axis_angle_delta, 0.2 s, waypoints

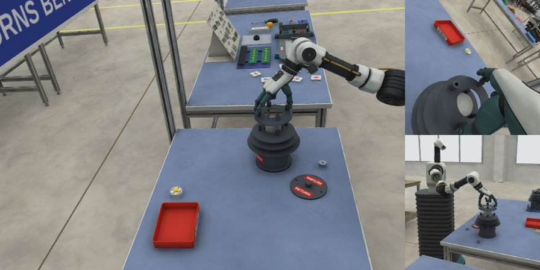R 501 -612 237, 0 0 -100, 100 8 0, 96, tips 16 -4 124, 23 125 114, 3 118 125, -10 40 67, -21 39 60. Base. Camera 881 477 923, -8 -83 -56, -98 17 -12

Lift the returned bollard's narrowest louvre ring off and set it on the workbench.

position: 0.0 0.0 1.5; rotation: 0.92 0.06 0.39 0.3; thumb: -0.1 0.4 0.1; index: 0.0 -0.1 0.0; middle: 0.1 -1.4 0.4; ring: 0.0 0.0 -0.1; little: 0.0 0.0 -0.1
base: 0.1 0.0 0.0
